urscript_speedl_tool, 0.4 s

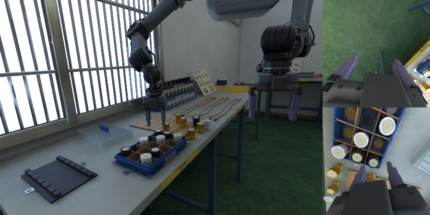R -36 248 738, 0 100 0, -100 0 10, 54. L 313 162 497, 0 100 0, -96 0 27, 94. Base. Camera 332, -1 24 97, 100 6 0

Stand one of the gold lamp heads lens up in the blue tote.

speedl(in_tool([-0.171, -0.078, 0.000, 0.00, 0.00, 0.00]), a=5) # right
rq_move(108) # right
speedl(in_tool([0.000, 0.000, 0.000, 0.00, 0.00, 0.00]), a=5) # left
rq_move(0) # left
set_base([0.000, 0.000, 0.000])
